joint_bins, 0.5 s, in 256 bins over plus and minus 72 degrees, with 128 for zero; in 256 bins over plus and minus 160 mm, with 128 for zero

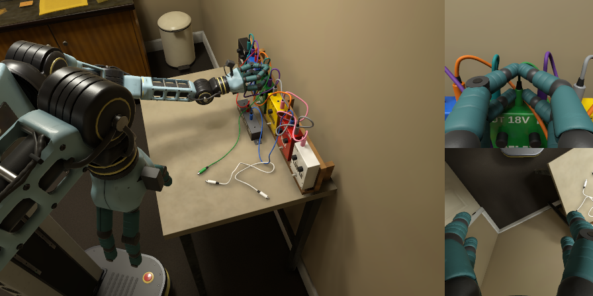R joints 123 21 -92 92 121 -98 -18, 411 -30 445, 0 0 -100, 0 100 0, 112, tips 19 -66 131, 19 66 131, -19 66 131, -19 -66 131. L joints -7 41 12 63 -133 -26 -92, 508 676 169, 87 48 12, 48 -88 1, 0, tips 19 5 131, 19 -5 132, -19 -10 130, -19 11 130. Torso joints 757. Base. Camera 601 -224 888, -17 60 -78, 97 23 -4

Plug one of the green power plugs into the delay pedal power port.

128 128 128 128 128 128 128 255 128 128 128 128 128 128 128 128 128 128 128 128 128 128 128 128 128 128 128 35 128 156 140 128 90 150 128 96 146 128 158 146 128 128 128 128
